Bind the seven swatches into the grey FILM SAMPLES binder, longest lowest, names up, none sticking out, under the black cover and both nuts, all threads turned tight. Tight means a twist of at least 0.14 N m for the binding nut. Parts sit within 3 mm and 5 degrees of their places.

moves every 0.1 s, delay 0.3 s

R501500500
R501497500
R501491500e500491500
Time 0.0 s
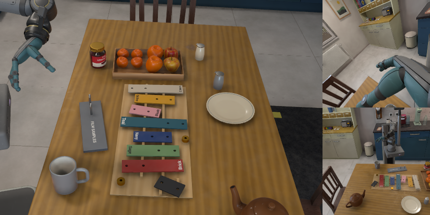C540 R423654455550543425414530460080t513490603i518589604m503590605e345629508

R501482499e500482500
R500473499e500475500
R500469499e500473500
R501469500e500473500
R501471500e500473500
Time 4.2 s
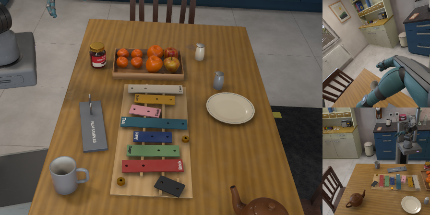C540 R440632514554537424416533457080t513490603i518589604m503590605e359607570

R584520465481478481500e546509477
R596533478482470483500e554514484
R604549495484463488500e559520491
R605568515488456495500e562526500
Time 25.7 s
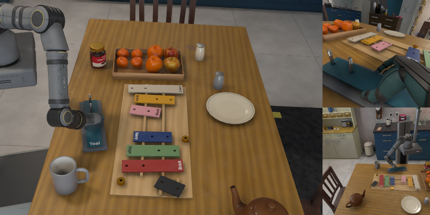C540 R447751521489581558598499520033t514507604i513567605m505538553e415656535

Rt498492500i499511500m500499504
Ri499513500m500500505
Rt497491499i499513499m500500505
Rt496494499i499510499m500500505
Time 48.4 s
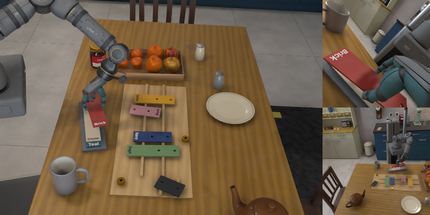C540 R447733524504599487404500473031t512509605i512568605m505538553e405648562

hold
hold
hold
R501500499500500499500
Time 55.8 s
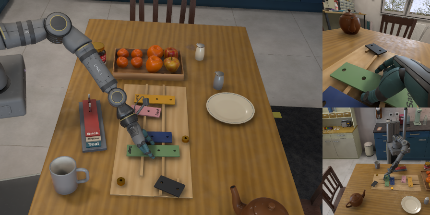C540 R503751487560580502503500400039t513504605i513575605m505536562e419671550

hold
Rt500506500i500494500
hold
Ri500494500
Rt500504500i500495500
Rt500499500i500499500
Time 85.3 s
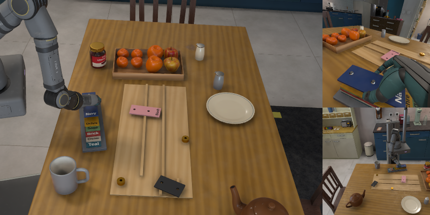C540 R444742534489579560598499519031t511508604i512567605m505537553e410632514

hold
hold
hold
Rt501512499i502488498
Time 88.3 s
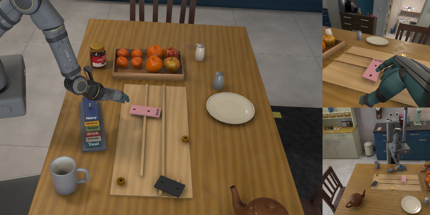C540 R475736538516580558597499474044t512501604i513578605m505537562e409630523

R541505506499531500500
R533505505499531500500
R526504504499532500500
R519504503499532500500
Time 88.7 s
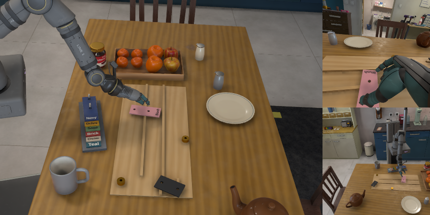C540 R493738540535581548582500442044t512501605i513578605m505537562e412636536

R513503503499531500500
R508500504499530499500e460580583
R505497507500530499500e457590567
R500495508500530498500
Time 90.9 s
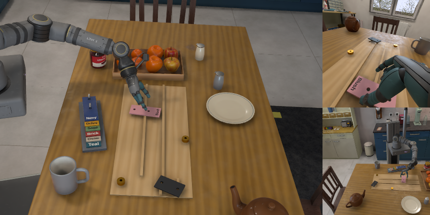C540 R496740541557582492487499401042t512502605i513577605m505537562e395685576

R489520500502500508500
R493521500t500495500m500500501
R497518500
R499511500
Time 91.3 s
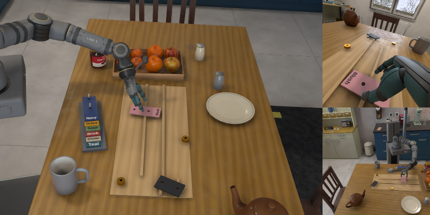C540 R492745541549587493487500401034t512507605i513572606m505537562e395685575

hold
hold
hold
Rt500501500i500496500
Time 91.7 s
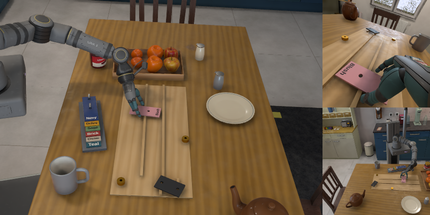C540 R491750541546588494487500401040t512503605i513575605m505537563e396686575

Rt500504500i500494500
Ri500494500
Ri500494500
Rt500503500i500494500
Rt500499500i500499500
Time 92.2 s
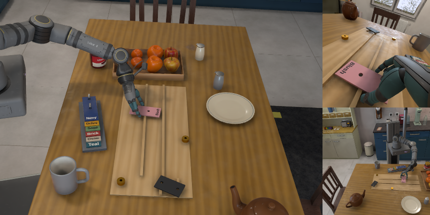C540 R491750541546588494487500401036t512505605i513571605m505537563e396686575

Rt501507500i501492500m500500499
Rt501517499i501485498m500500497
Rt502523497i502479496
Rt501522497m500500497
Rt501524496i502478495m500500497
Rt501523496
R500499499m500500497
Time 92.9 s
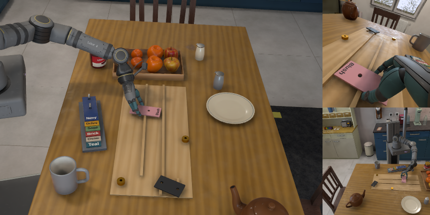C540 R491750541546588494487500401031t513508605i513567605m505537559e396686575

R500495499
R500489499
R501477500m500500498
R500467500500501500500
R494459500500505500500e494484507
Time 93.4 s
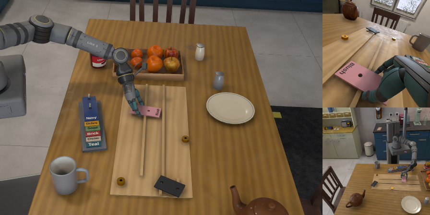C540 R491750541546588494487500401031t513508605i512567605m505537556e396686575

R487457501500510500500m500501498e491483508
R476467501500517500500
R467481502500524500500
R461493502500529500500
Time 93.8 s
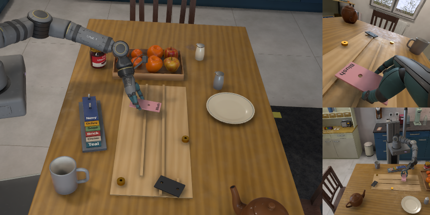C540 R490739541546588493484500401031t513508604i512567605m505537554e394680577

R458498503499532500500
R456499503499533500500
R456500503500534500500
R456500503500534500500
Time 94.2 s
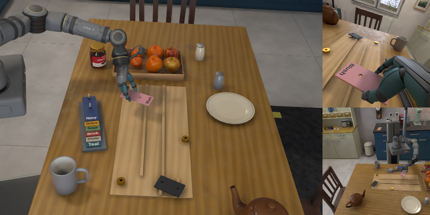C540 R479733541543588481459501409031t513508604i512567605m505538553e390678579

R456500503500534501500e497501501
R456500502500533501500e499501501
R458500502500532501500
R461501502500530501500
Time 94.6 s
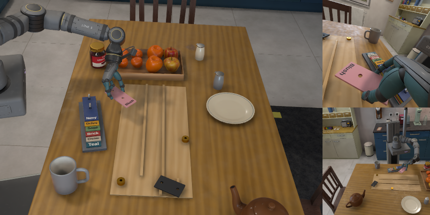C540 R464732542533588466428501431031t513508604i512567605m505538553e389677580

R465501501500527500500
R471504501500522500500t500523496i503477495
R478507500500518500500
R486510500500512501500
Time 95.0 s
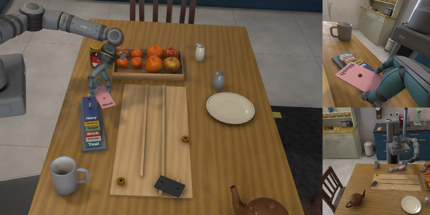C540 R450732542519588457408501461031t513508604i512567605m505538553e388677581

R493511500
R497508499
hold
R500501499
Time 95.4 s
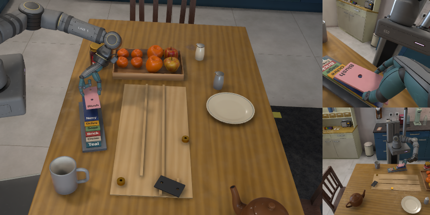C540 R443735542510588454402501479031t511508604i513567605m505538553e388677581

hold
hold
R499500500499502501500
R498501500497503501500
R498501499497503501500
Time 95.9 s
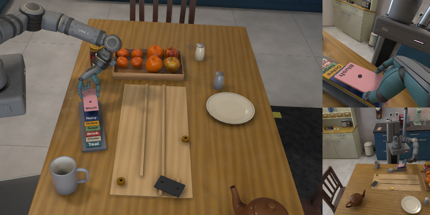C540 R442736542509588454402500480031t511508604i513567605m505538553e388677581

R498501499t503523497
R499503499
R500506499
R501511499
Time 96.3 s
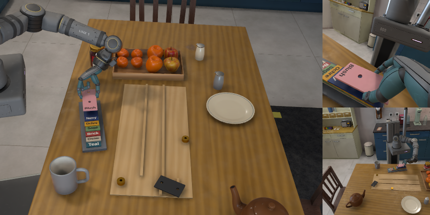C540 R441737542507587451401499483031t511508604i513567605m505538553e388678580

R501514499
R500515500
R500514499
R500510499
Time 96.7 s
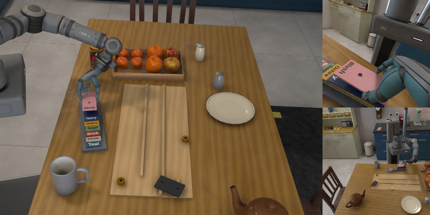C540 R441740542507587451401499483031t512508605i513566605m505538553e389679580

R500505499
hold
hold
hold
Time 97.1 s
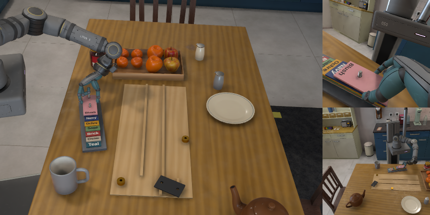C540 R441744542507587451401499483032t512507605i513566605m505538553e389681579

Rt501512499i501489498
Rt500501500i500500501
Rt500499500i500501500
Rt500499500i500501500
Rt500498500i500501500
Rt500498500i500502500
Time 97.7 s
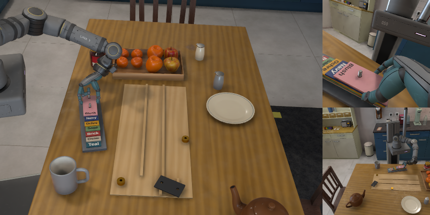C540 R441744542507587451401499483034t512506604i513568606m505538553e389681579

Rt501492500i500510500m500499503
Rt501494500i500509500m500500505
Rt501498500m500500505
Rm500500504
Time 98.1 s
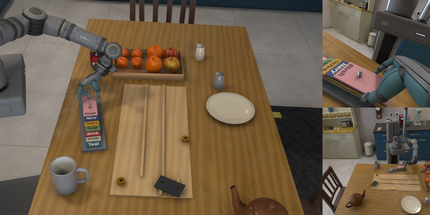C540 R441744542507587451401499483039t512503605i513571606m505538553e389681579

Rm500500504
Rt500501500m500500504
R500499499m500500505
R500495499m500500506
R502488498m499500506e497497502
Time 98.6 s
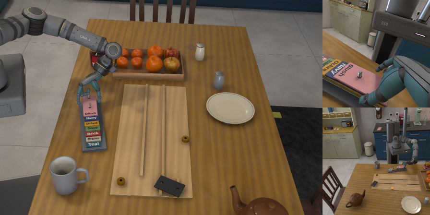C540 R441743542507587451401499483044t513500605i513578606m505537558e389681579

R504478497500498500500m499500506e499495502
R511475492499495500500m500500501
R520478486499490500500m500500498
R531488479498484499500
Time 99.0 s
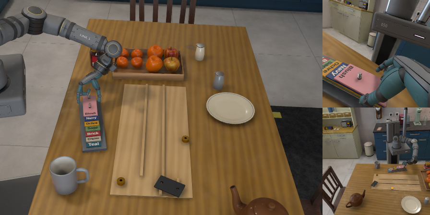C540 R442740542507587451402499483044t513501605i513578606m505537565e389680580

R540495474498480499500m500500498
R547500469497476499500
R553503465497473498500
R556504462497471498500
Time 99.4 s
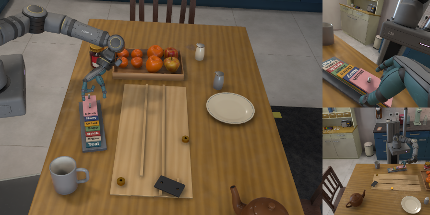C540 R451735537515586451405499468044t513501605i513578606m505537563e392679578

R558504460498470497500e517512485
R557504461498470497500
R555504463498472497500
R550503466498474497500
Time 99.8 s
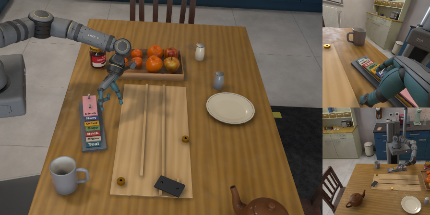C540 R469736525531584456419499441044t513501605i513578606m505537562e398682573

R544503470499477497500
R536502475499481497500
R529502480499485498500
R522502485499488498500
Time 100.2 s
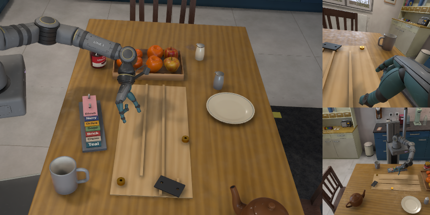C540 R487737515545583466441500420044t513501605i513578606m505537562e404685568

R515501489500492499500
R509501494500495499500
R505500497
hold
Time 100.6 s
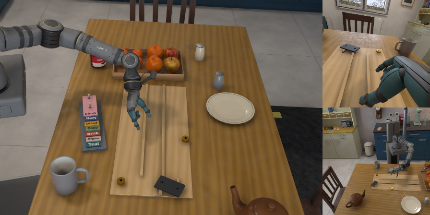C540 R496738509551582473453500411044t513501605i513578606m505537562e407685565

hold
hold
hold
B500493500
B501481500
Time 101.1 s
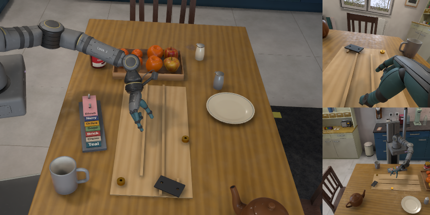C540 R497738509552581474455500411044t513501605i513578606m505537562e408685564

B502467500
B503456500
B503446500
B504440500
